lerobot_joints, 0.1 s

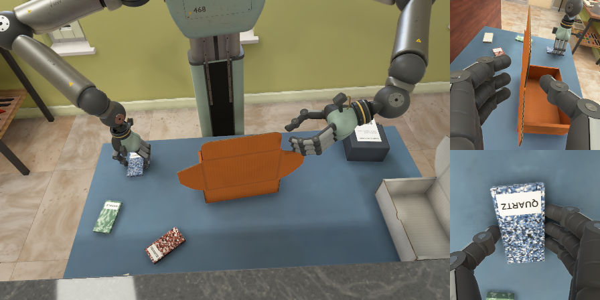R joints 68 75 -107 123 -59 -23 45, 315 -351 18, -1 2 -100, 6 100 2, 52, tips 0 -38 145, 23 31 147, 0 31 147, -23 31 147. L joints 73 62 -86 98 -30 47 146, 534 126 284, -3 -95 -31, -100 1 6, 34, tips 0 27 145, 23 -25 147, 0 -25 146, -23 -25 147. Torso joints 802. Base. Camera 1023 -93 858, -64 5 -77, 15 99 -6
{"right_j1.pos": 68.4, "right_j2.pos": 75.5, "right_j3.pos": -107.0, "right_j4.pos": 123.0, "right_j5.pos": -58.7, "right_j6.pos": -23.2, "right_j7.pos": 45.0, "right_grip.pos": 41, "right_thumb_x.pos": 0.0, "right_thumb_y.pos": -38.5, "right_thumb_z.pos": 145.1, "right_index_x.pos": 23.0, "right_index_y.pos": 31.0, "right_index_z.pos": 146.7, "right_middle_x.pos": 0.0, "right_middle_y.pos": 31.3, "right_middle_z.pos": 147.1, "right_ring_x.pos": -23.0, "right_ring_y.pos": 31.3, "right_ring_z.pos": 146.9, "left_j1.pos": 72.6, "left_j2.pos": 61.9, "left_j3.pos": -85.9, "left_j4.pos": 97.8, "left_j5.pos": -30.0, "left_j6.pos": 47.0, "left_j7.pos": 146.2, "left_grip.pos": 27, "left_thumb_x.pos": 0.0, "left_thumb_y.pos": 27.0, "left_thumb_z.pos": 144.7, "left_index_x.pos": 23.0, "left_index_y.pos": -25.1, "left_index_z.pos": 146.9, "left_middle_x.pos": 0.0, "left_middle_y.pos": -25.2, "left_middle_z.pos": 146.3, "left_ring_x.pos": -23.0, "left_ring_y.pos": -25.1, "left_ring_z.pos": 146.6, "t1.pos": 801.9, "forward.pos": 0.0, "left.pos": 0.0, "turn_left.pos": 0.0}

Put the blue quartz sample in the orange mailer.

{"right_j1.pos": 68.1, "right_j2.pos": 75.5, "right_j3.pos": -107.1, "right_j4.pos": 122.7, "right_j5.pos": -57.9, "right_j6.pos": -22.7, "right_j7.pos": 44.3, "right_grip.pos": 28, "right_thumb_x.pos": 0.0, "right_thumb_y.pos": -30.1, "right_thumb_z.pos": 144.6, "right_index_x.pos": 23.0, "right_index_y.pos": 25.8, "right_index_z.pos": 146.2, "right_middle_x.pos": 0.0, "right_middle_y.pos": 25.5, "right_middle_z.pos": 146.6, "right_ring_x.pos": -23.0, "right_ring_y.pos": 25.6, "right_ring_z.pos": 146.4, "left_j1.pos": 72.6, "left_j2.pos": 61.9, "left_j3.pos": -85.9, "left_j4.pos": 97.7, "left_j5.pos": -30.0, "left_j6.pos": 47.0, "left_j7.pos": 146.3, "left_grip.pos": 27, "left_thumb_x.pos": 0.0, "left_thumb_y.pos": 26.9, "left_thumb_z.pos": 144.8, "left_index_x.pos": 23.0, "left_index_y.pos": -25.0, "left_index_z.pos": 147.2, "left_middle_x.pos": 0.0, "left_middle_y.pos": -25.3, "left_middle_z.pos": 146.2, "left_ring_x.pos": -23.0, "left_ring_y.pos": -25.2, "left_ring_z.pos": 146.6, "t1.pos": 801.6, "forward.pos": 0.0, "left.pos": 0.1, "turn_left.pos": 0.0}
